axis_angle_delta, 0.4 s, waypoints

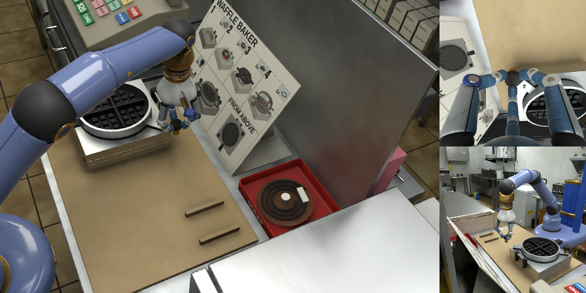R 589 138 134, 0 -1 -100, -80 60 0, 23, tips 0 -19 145, 17 10 145, -18 10 145. Base. Camera 256 -578 938, 37 56 -74, 88 -46 8

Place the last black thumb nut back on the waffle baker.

position: -2.4 5.1 2.3; rotation: 0.01 0.02 1.00 40.2; gripper: 0.8; thumb: 0.0 1.5 -0.8; index: -2.1 -1.0 -1.2; middle: 2.1 -1.2 -1.3
base: 0.0 0.0 0.0
